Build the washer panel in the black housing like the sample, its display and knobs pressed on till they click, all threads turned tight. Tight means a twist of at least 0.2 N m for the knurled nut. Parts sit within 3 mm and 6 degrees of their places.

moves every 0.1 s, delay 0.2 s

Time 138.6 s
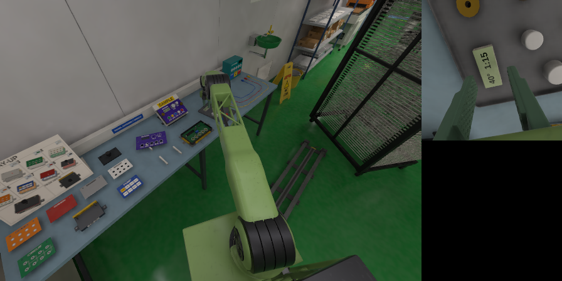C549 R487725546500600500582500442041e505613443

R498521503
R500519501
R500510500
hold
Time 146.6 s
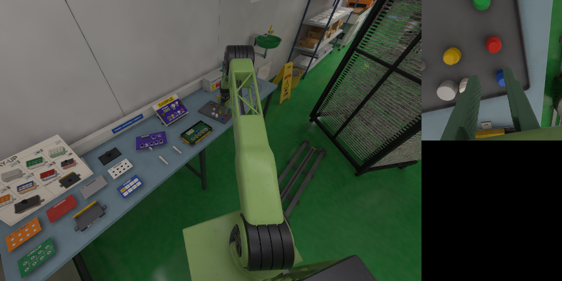C549 R525722521500600499581500442031e527577437

R503511503
hold
hold
hold
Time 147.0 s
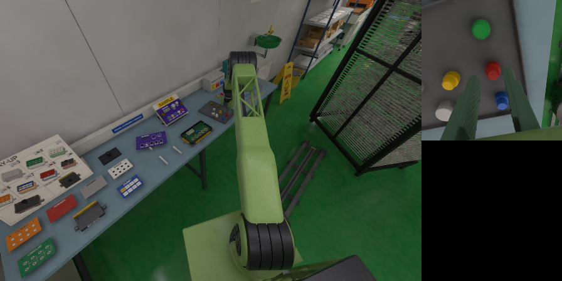C549 R530726524500600500582500442031e532584439

R501505499
R501510499
R500512499
R500510500
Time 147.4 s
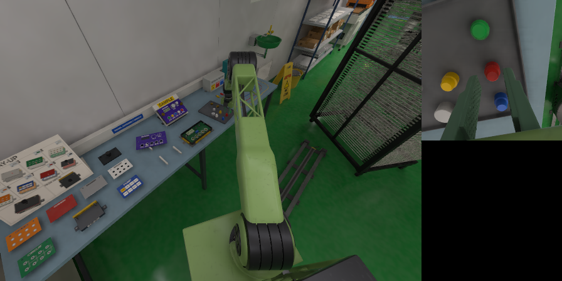C549 R530727524500600500582500442031e532585439

R500506500
hold
hold
R500500500500500500482
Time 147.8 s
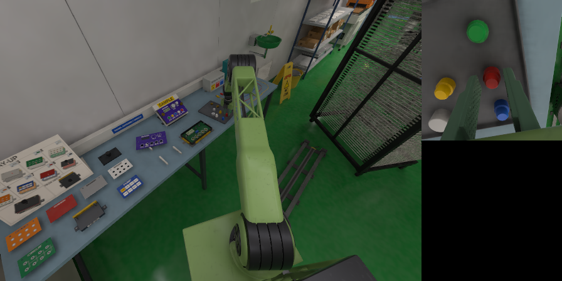C549 R530731524500600500582500442031e532588440

hold
hold
hold
hold
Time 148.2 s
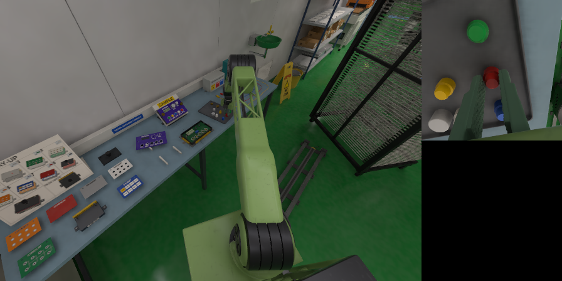C549 R530731524500600500582500442017e532588440

hold
R500500500500500500495
hold
hold
hold
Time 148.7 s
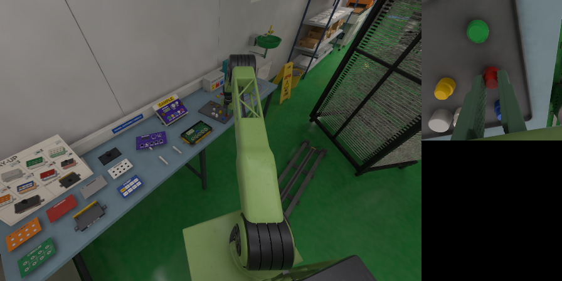C549 R530731524500600500582500442016e532588440

hold
R500489500
R499478499
R493470492
R485470484500501500500
R475480475500502500500
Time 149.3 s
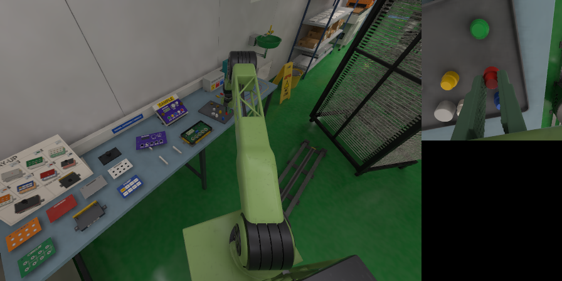C549 R530725524500600500582500442016e531584439

R469493469500503500500
R467500466499503500500
R466500465499502500500
R466499465500503500500
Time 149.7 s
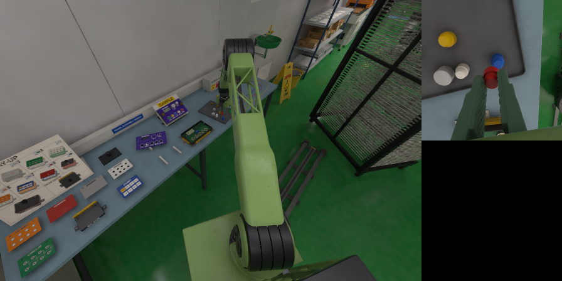C549 R519718512500600501580500440016e525570434

R466500466500503500500
R467500466499503500500
R467501465499503500500
R467500466500502500500
